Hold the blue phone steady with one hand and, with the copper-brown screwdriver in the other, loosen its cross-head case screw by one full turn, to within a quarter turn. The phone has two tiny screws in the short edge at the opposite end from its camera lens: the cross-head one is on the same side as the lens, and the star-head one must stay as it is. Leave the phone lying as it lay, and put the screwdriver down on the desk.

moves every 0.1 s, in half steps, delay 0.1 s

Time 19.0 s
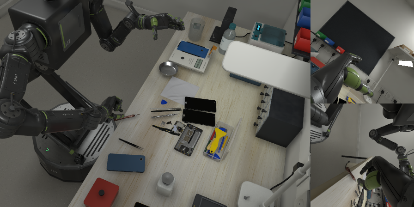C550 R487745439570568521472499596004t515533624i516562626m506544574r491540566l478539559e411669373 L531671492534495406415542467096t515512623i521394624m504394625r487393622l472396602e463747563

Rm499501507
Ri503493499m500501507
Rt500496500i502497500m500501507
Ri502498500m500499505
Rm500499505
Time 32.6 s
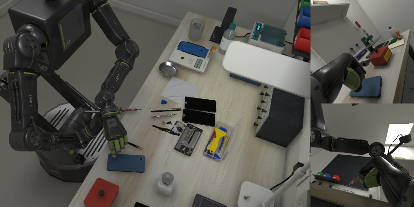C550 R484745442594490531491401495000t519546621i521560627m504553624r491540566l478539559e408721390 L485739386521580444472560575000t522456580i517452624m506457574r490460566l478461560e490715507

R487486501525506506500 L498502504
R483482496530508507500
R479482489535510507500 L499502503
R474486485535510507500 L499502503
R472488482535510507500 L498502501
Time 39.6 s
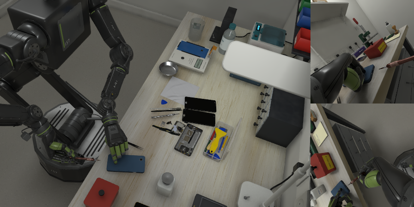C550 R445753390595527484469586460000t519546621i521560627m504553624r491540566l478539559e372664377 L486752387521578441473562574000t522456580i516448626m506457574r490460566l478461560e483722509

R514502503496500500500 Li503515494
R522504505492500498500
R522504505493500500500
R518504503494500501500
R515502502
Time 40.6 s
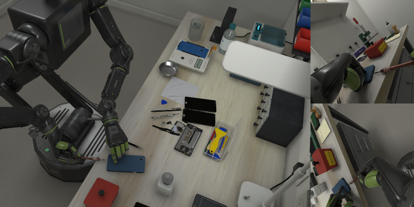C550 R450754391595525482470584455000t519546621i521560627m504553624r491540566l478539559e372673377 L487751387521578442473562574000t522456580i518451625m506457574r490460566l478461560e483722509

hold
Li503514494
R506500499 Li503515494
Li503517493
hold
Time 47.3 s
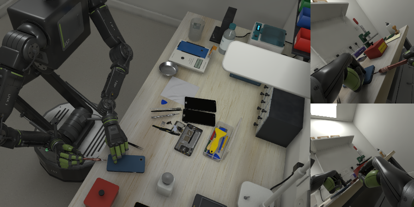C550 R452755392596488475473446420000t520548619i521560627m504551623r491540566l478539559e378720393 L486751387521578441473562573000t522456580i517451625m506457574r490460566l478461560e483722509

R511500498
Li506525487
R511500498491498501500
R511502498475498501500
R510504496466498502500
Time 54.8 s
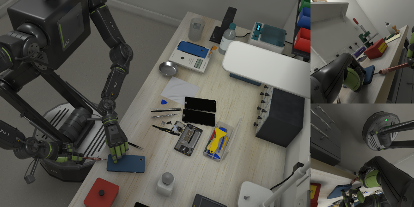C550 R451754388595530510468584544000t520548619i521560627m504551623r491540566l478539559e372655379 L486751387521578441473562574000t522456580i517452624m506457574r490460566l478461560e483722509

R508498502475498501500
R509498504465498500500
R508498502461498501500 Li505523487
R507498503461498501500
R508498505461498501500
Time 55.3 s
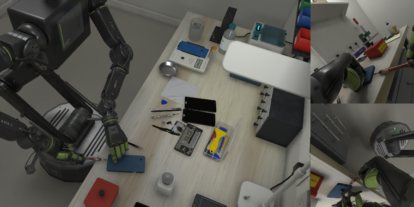C550 R451754389594533502467593517000t520548620i521560627m504551623r491540566l478539559e375651378 L486751387521578441473562573000t522456580i517452625m506457574r490460566l478461560e483722509

R509498504461498501500 Li505525487
R509498504461498501500 Li505524487
R509498504461498501500 Li505525487
R509498504461498501500
R509500504462498500500
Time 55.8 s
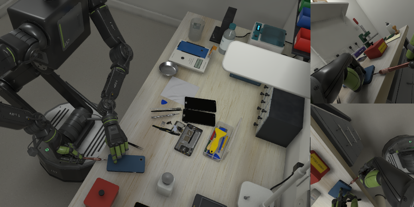C550 R452753389594532492467593483000t520548619i521560627m504551623r491540566l478539559e380654376 L486751387521578441473562573000t522456580i517452625m506457574r490460566l478461560e483722509

R508500502462496500500
R510498501461496501500
R509500504460498499500 Li505524487
R509500504460498499500
R510498501461498501500
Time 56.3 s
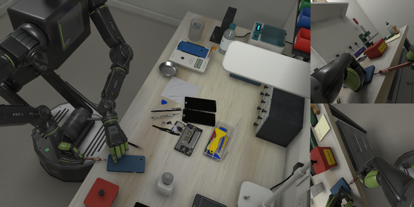C550 R452753390594528483467581451000t520548619i521560627m504551623r491540566l478539559e373674377 L486751387521578441473562574000t522456580i517452625m506457574r490460566l478461560e483722509

R510498501469498500500
hold
hold
hold
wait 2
Re486512508 Li505523487
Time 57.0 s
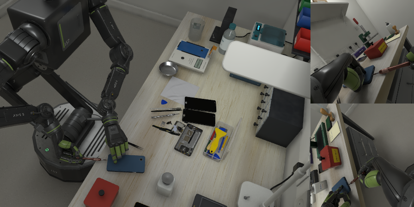C550 R452753391594526480467573441000t520548619i521560627m504551623r491540566l478539559e369682379 L486751387521578441473562573000t522456580i517452625m506457574r490460566l478461560e483722509

hold
Re485512509
R508498498 Li505525487
R502498499
R496498500
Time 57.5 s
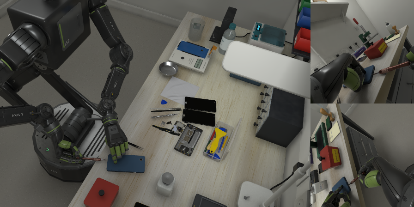C550 R452753390595526480467573440000t520548620i521560627m504551623r491540566l478539559e367683380 L486751387521578441473562573000t522456580i517452625m506457574r490460566l478461560e483722509

R490500499 Li505524487
R490500499506500501500 L504530507
R494500501514502501500 L504518507
R501498502523502500500e571424470 L504502507
R503494501533502501500 L504490507
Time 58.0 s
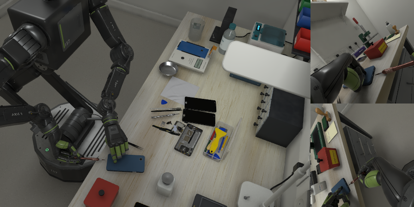C550 R449753390595527482467579448000t520548620i521560627m504551623r491540566l478539559e376671375 L486750387521579443473561574000t522456580i519461621m506457574r490460566l478461560e485722509

R504490502536504501500 L506474506i504516490
R502488503536506501500 L504452502
R501488502538504500500 L502432508i498492505e531462497
R503486501538504500500 L508416516e550440502
R504484502538504500500 L518414529i498488505e559438513
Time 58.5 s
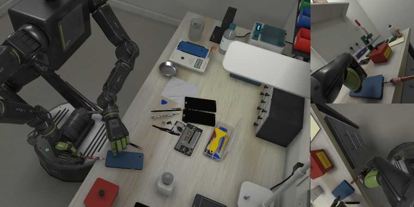C550 R450751390594533489466592480000t520548620i521560627m504551623r491540566l478539559e390648376 L488736389521580444472560575000t521457581i518458622m506457574r490460566l478461560e493713509

R506484506538504500500 L527420544e557452528
R508484509537504499500 L533430557i499495502
R510482513537504499500 L538436566
R514480515538504500500 L543446570i500498501
R517480516538504500500 L545454573i500499500
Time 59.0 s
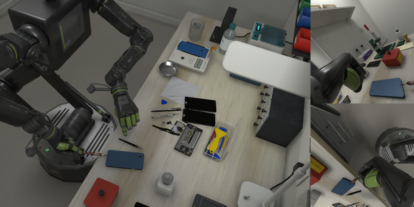C550 R452746392594535498466593514000t520548620i521560627m504550622r491540566l478539559e383640380 L497719404521580444473560575000t522456580i517452624m506457574r490460566l478461560e507704522

R518482522537506499500 L544460576
R523482526537506499500 L544464576
R526482526538504498500 L545466578i500501500
R528482527538504498500 L546470579i500502500
R532484532537506499500 L548472581i500501500e520468586
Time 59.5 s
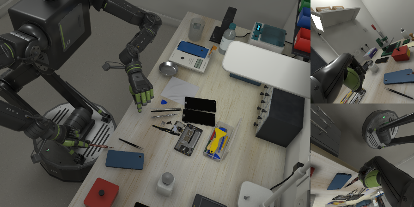C550 R459742399594534505468582548000t520548620i521560627m504550622r491540566l478539559e376645380 L509709425521580444473560575000t522456580i517453624m506457574r490460566l478461560e516698544

R534486536537506499500 L548474581i500499500e516462587
R536488539536506497500 L550478582e509466591
R539490537536506497500 L548480581e502470591
R541492540537506499500 L548478581e496464589
R541494540538506498500 L549480583i500498501e490462591
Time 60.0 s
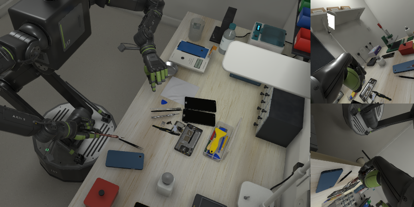C550 R469740409595530510473561575000t520548620i521560627m504550622r491540566l478539559e377657376 L523703446521580444473560575000t521456580i518454624m506457574r490460566l478461560e518688568

R544496541537506496500e481606495 L543484574e486466577
R544498537537506496500e466642509 L533488557498500501500e486472558
R540502531536508497500e471646522 L519492535
R542504533536508497500e492628526 L507496515
R540508534536508497500
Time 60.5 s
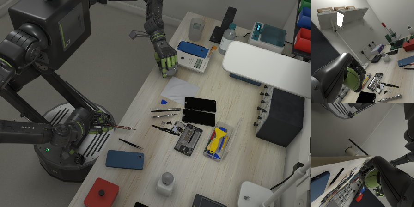C550 R481740419596523513480532593000t520548620i521560627m504550622r491540566l478539559e372691379 L530701459520580443472560575000t522456580i518452625m506457574r490460566l478461560e515682582

R539510533536508497500
R536512527537508496500
R532514522537508496500
R529518517536508497500
R527524514533508496500
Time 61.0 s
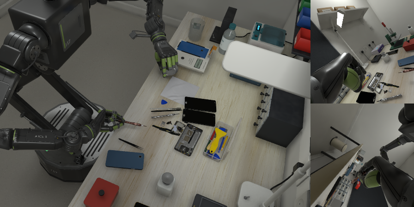C550 R491744426598516513487499599000t520548620i521560627m504550622r491540566l478539559e376714388 L530701459520580443472560575000t522456580i518452625m506457574r490460566l478461560e515682582

R521532511523506495500
R515534505511502498500
R507524500
R501510502
R498502501
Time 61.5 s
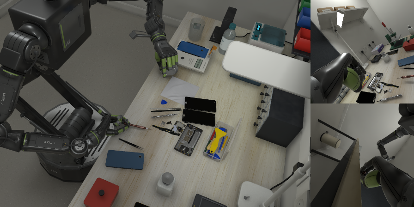C550 R495751427598513513489488599000t520548620i521560627m504550622r491540566l478539559e379723395 L531701459520580443472560575000t522456580i518452625m506457574r490460566l478461560e515682581

R498498501
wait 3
R497496502 L499500503
hold
R496496500
hold
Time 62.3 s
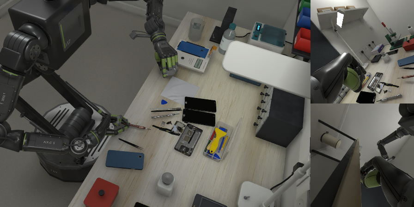C550 R494751427598513513489488599000t520548620i521560627m504550622r491540566l478539559e379723394 L531701459520580443472560575000t522456580i518452625m506457574r490460566l478461560e515682582

hold
hold
R501502502
R501504502
R498506501
R498508501
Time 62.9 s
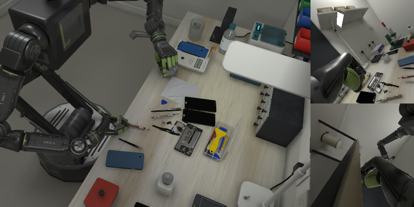C550 R494752427598513513489488599000t520548620i521560627m504550622r491540566l478539559e379723395 L531701459520580443472560575000t522456580i518452625m506457574r490460566l478461560e515682582

R498508501
R499506503
R499506503
R498508501
R498508501
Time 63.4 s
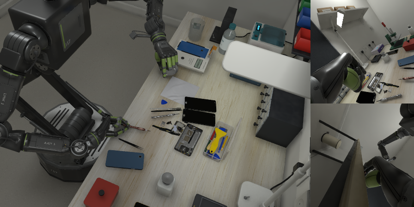C550 R494754427598513513489488599000t520548620i521560627m504550622r491540566l478539559e380724396 L531701459520580443472560575000t522456580i518452625m506457574r490460566l478461560e515682582

R498506501
R498498501
Rt498512494
Rt497513494m500497499
Rt495513493
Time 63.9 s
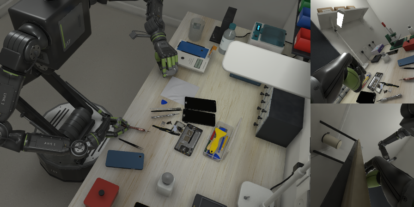C550 R494755427598513513489488599000t520548620i521560627m504550622r491540566l478539559e380724396 L531701459520580443472560575000t522456580i518452625m506457574r490460566l478461560e515682582

Rt494513493i499489496
Rt494513493m501497498
Rt494513493m501496498
Rt492491500i500502500m500505500
Rt495489501i500504500
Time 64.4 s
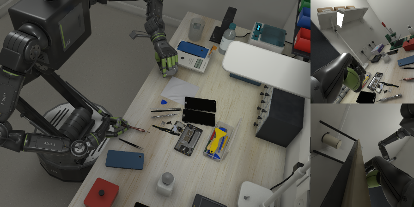C550 R494755427598513513489488599000t518548620i521561627m504552623r491540566l478539559e379724396 L531701459520580443472560575000t522456580i518452625m506457574r490460566l478461560e515682582

Rt498487502i500505500m500505500
Rt507483503i500501500m500506500
Rt511480502i499499499m499506500
Rt512479501i499499499m499508502
Rt509482500m498510504
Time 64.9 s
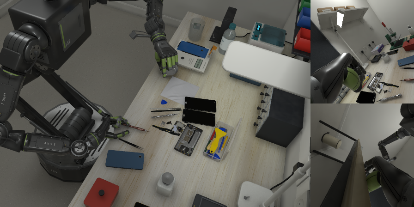C550 R494755427598513513489488599024t520524622i522567627m503559622r491540566l478539559e379724396 L531701459520580443472560575000t522456580i518452625m506457574r490460566l478461560e515682582

Rt504488500m499510504
Rt499495500i500500499
Rt495506499i500501500m501498500
Rt494517498m501495499
R500500500t494522496
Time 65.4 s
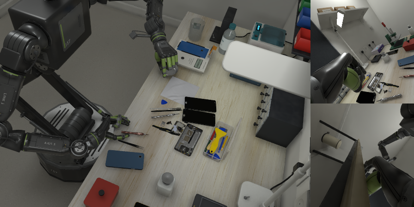C550 R494755427598513513489488599034t517519622i521567626m502567626r491540566l478539559e379724396 L531701459520580443472560575000t522456580i518452625m506457574r490460566l478461560e515682582

Rt496521496m500497499
Rt501517495
Rt506505499
Rt508490503
Rt508480505
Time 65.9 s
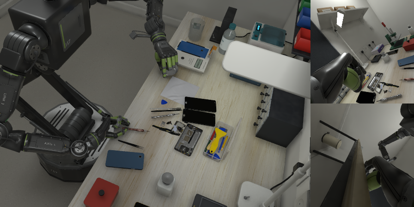C550 R494755427598513513489488599008t516543617i521567626m503563625r491540566l478539559e380724396 L531701459520580443472560575000t522456580i518452625m506457574r490460566l478461560e515682582

Rt509476505
Rt506476503
R500498500t502482502
R497484499t497489500
R494462501t493501498
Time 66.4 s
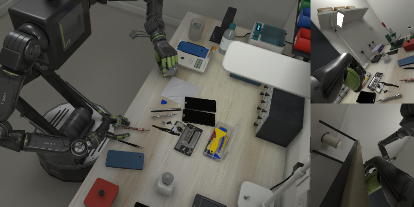C550 R494754427598513513489488599036t521515624i521567626m503563625r491540566l478539559e380724396 L530701459520580443472560575000t522456580i518452625m506457574r490460566l478461560e515682582

R487434506t493511498
R479418511t497508500m501501500
R467414515t500502502
R459416518
R454420521t500498501
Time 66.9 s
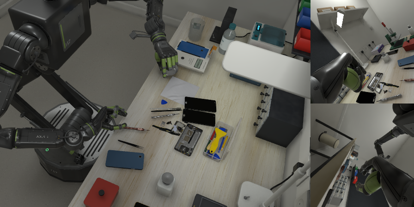C550 R489735429598513512489488599033t515518623i521567626m503564625r491540566l478539559e371710388 L531701459520580443472560575000t522456580i518452625m506457574r490460566l478461560e515682582

R451426523t500498501
R456444520
R467460515500498500500t500499500
R484478508
R495492503
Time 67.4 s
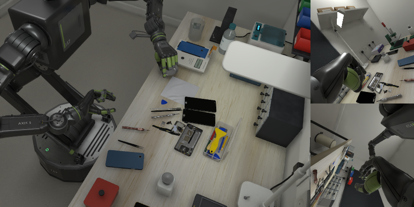C550 R478720433598513513489488599035t515516624i521567626m504564625r491540566l478539559e363698386 L530701459520580443472560575000t522456580i518452625m506457574r490460566l478461560e515682582

hold
hold
hold
hold
hold
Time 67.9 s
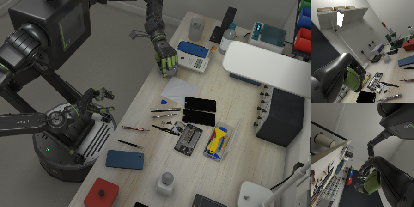C550 R478720433598513513489488599035t515516624i521567626m504564625r491540566l478539559e363698386 L530701459520580443472560575000t522456580i518452625m506457574r490460566l478461560e515682582

hold
hold
hold
hold
hold
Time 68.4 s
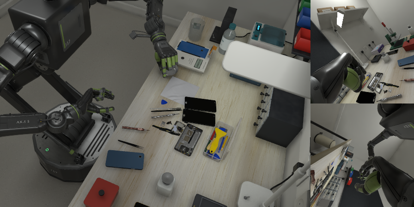C550 R478720433598513513489488599035t515516624i521567626m504564625r491540566l478539559e363698386 L530701459520580443472560575000t522456580i518452625m506457574r490460566l478461560e515682582

done
